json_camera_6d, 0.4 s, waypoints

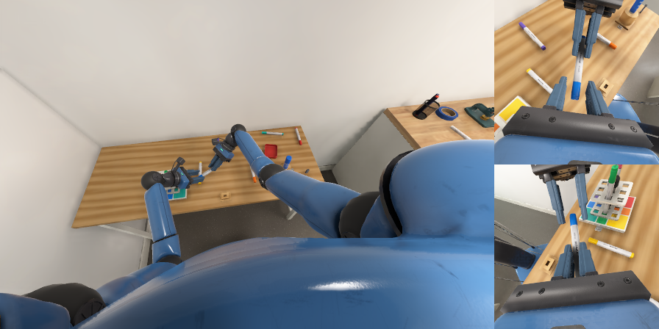R -175 13 844, -60 76 25, -65 -65 39, 15. L -238 56 813, 54 -3 84, 64 66 -39, 38. Base. Camera 872, 0 -52 -86
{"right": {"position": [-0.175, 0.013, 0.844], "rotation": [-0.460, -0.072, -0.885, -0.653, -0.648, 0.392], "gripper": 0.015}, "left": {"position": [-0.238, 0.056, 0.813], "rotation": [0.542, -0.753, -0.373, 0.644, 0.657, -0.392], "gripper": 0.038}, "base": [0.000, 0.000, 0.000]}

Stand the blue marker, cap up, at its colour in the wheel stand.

{"right": {"position": [-0.175, 0.013, 0.844], "rotation": [-0.459, -0.072, -0.885, -0.653, -0.648, 0.392], "gripper": 0.000}, "left": {"position": [-0.236, 0.057, 0.818], "rotation": [0.544, -0.751, -0.374, 0.641, 0.660, -0.393], "gripper": 0.038}, "base": [0.000, 0.000, 0.000]}
